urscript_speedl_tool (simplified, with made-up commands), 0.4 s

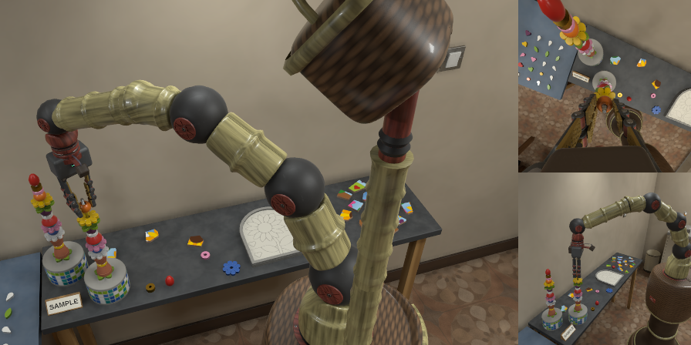R -475 946 1004, 0 100 0, 73 0 68, 32. Base. Camera 2047, -1 64 77, 100 1 0

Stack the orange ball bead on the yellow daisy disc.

speedl(in_tool([-0.002, 0.001, 0.042, 0.00, 0.00, 0.00]), a=5)
rq_move(211)
set_base([0.000, 0.000, 0.000])
